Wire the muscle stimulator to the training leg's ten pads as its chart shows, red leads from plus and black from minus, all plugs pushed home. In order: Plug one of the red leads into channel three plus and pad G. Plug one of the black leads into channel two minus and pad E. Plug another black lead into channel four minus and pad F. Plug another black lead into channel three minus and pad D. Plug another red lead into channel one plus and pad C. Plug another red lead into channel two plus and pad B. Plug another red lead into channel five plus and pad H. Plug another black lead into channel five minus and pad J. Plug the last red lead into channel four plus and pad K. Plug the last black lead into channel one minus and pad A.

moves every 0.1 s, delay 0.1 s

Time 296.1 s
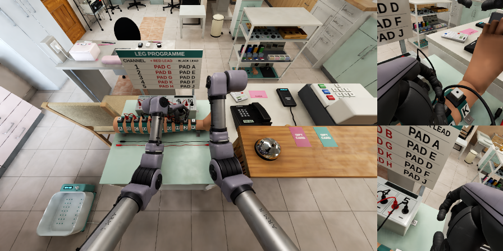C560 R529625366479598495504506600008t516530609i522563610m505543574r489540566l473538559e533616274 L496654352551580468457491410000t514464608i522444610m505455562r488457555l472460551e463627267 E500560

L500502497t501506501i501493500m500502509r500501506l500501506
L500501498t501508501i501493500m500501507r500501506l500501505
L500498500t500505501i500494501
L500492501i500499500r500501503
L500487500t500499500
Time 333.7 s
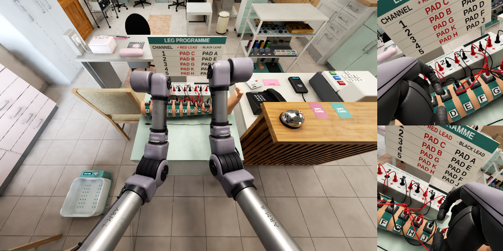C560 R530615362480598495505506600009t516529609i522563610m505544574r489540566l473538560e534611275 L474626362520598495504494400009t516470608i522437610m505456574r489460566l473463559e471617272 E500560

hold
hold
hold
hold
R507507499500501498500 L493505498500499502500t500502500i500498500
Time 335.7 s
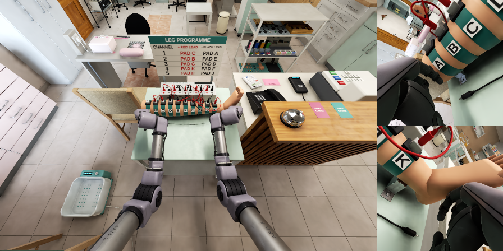C560 R569666357539592500524490597009t516529609i522563610m505544574r489540566l473538560e540635255 L430666352461592500524510403057t515503625i525404626m505456574r489460566l473463559e460638250 E500560

R502519503500499491500 L497519503500500509500
R501513503500499493500 L499514502500501506500
R501507502 L499507501
L500503500500500501500
hold
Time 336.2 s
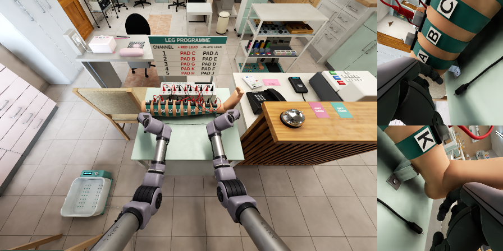C560 R570673358550586500522487597009t516529609i522563610m505544574r489540566l473538560e540636254 L429673353450587500522513403058t515503625i525404626m505456574r489460566l473463559e460639249 E500560

hold
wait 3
L501500499
R501500500
hold
hold
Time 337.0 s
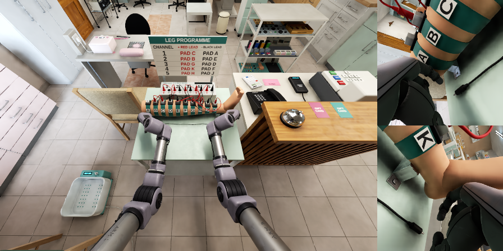C560 R571673358550587500522487597009t516529609i522563610m505544574r489540566l473538560e540636254 L429673353450587500522513403058t515503625i525404626m505456574r489460566l473463559e460639249 E500560

hold
R499502500500501497500 L501501500500501503500
R499504501500501493500 L502502499499502507500
R499507501500500490500 L503504497498504510500
R499509501500500488500 L503505497497504512500
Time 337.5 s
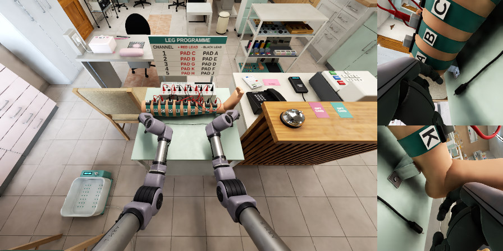C560 R571674359555583500522486597009t516529609i522563610m505544574r489540566l473538560e540636255 L429674352444583500519513403058t515503625i525404626m505456574r489460566l473463559e461640249 E500560

R498511501500501486500 L503506496497505514500
R498510502500501485500 L503506496498505515500
R498510501500500486500 L503506496498505514500
R499509501500500488500 L503505497498504512500
R499507501500500490500 L502504498498503510500
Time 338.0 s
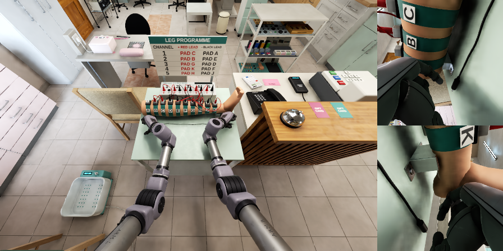C560 R571679359574567499519481596009t516529609i522563610m505544574r489540566l473538560e539633257 L430676351426567502508512401058t515503625i525404626m505456574r489460566l473463559e463641246 E500560

R500506501500500493500 L502504499498503507500
R500509500500500496500 L500508502499502504500
R501512500 L500512505
R501509499 L499512505
R500506499 L500510504
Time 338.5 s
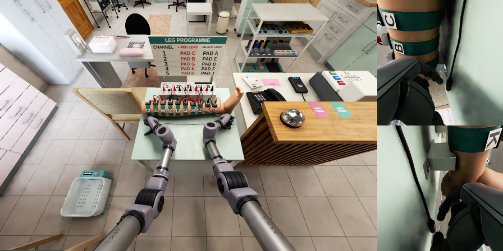C560 R571683359580560499517479596009t516529609i522563610m505544574r489540566l473538560e540630262 L430680351420560503503510401058t515503625i525404626m505456574r489460566l473463559e462641246 E500560

R500505498 L500508501
R500504498 L500506500
R500503498
R500504498 L500501500
R500503499
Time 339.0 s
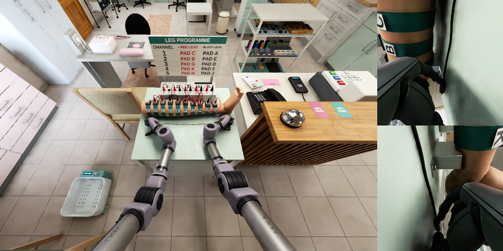C560 R571685358580560499517479596009t516529609i522563610m505544574r489540566l473538560e541630262 L431683352420560504503510401058t514503624i525404626m505456574r489460566l473463559e461640248 E500560

R500503499
hold
hold
hold
L499501499t501497500i500504500
L499502499t501493500i499507499
